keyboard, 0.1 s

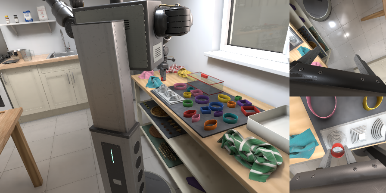R 107 456 1360, 0 100 -1, 31 0 -95, 38. L -457 91 1395, 0 100 0, -92 0 39, 110. Base. Camera 589, -3 40 91, 100 8 0

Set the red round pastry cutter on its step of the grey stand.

R> x6
